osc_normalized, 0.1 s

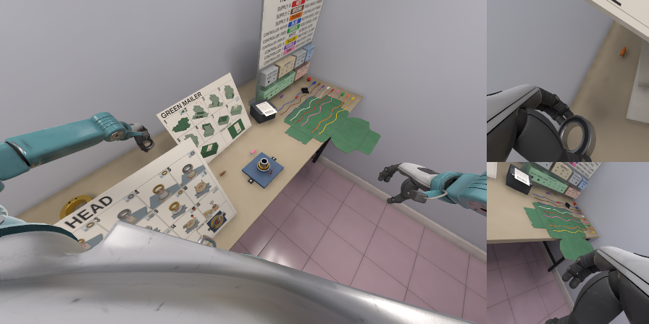R 419 -352 222, 0 0 -100, 100 0 0, 57, tips 15 11 124, 24 83 125, 6 83 125. L 464 548 131, 1 1 -100, -86 -51 -1, 55, tips 16 -13 125, 24 -83 126, 6 -83 125. Base. Head 14 55. Camera 105 18 666, 56 14 -82, 24 -97 0

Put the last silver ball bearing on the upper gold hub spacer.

[0.000, 0.000, 0.000, 0.000, 0.000, 0.000, -0.20, 0.000, 0.000, 0.000, 0.000, 0.000, 0.000, 0.000, 0.000, 0.000, -0.019, -0.048, 0.127, 0.005, 0.002, 0.046, 0.16, 0.000, 0.000, 0.000, 0.000, 0.000, 0.000, 0.000, 0.000, 0.000, 0.000, 0.000, 0.000, 0.000, 0.000]
